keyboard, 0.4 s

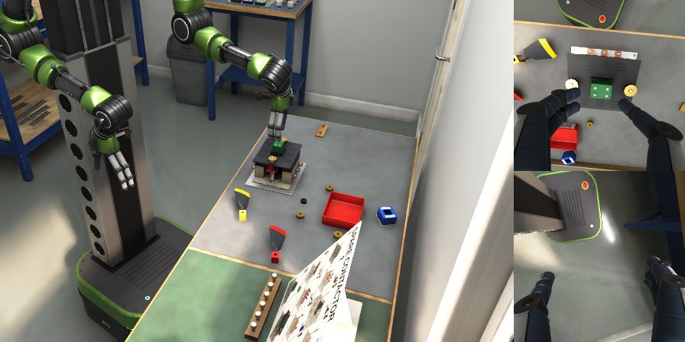R -407 843 1144, 3 100 -4, 77 -4 -64, 126, tips 0 -75 146, 12 74 147, -12 74 147. L 87 808 1348, -1 100 -3, 33 3 94, 54, tips 0 36 145, 12 -35 146, -12 -35 146. Base. Camera 1732, 1 58 81, 100 -2 0

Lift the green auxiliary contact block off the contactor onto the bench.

L> d2 f37 x19 thumb 0 -12 0 index 0 12 0 middle 0 12 0
